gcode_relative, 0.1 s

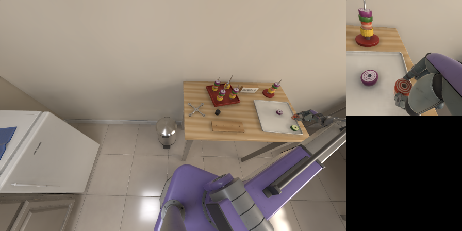R 745 -446 57, 11 42 -90, 97 -25 0, 5, tips 15 37 122, 15 81 123, 7 33 76, -8 29 69, -17 31 62. Base. Camera 20 193 811, 49 19 -85, 36 -93 0

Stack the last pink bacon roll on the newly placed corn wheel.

G91 G1 X5.3 Y19.2 Z10.7 A0.0 B0.0 C1.2 S0.0
